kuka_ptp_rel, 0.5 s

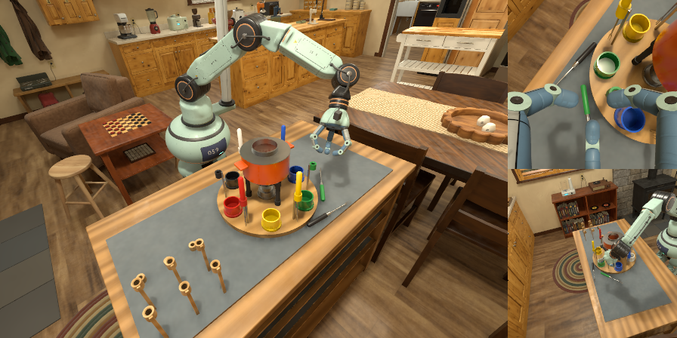R joints -24 44 68 -42 68 -140, 617 118 184, 23 -53 -82, -97 -10 -21, 36, tips 0 -26 133, 23 13 133, -23 13 132. Torso joints 284. Base. Camera 973 -476 639, -62 49 -61, 65 75 -6

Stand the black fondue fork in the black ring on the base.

PTP_REL {A1 9.26, A2 10.68, A3 -17.73, A4 21.71, A5 -2.11, A6 -12.91}
GRIP(36.9)
